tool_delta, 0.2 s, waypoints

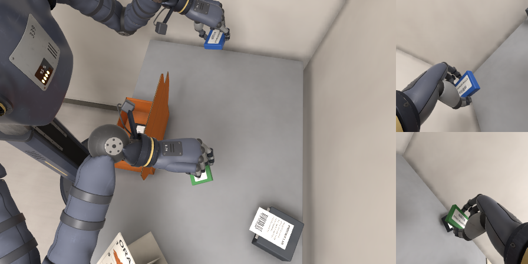R 15 609 193, 36 93 -11, 93 -34 16, 29, tips 14 16 124, 15 75 125, 6 45 62, -10 43 56, -22 42 51. L 71 630 605, 32 93 16, -92 27 27, 33, tips 15 -13 124, 15 -78 125, 6 -45 63, -10 -43 56, -22 -42 51. Base. Camera 1732, 2 91 41, 100 -2 0

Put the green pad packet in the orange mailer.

R500500500500500500485t502522496i503478495m500500500r500499500l501499500 L500500499500500500485t502477496i502522496m500500500r500500500l501501501 B443501485
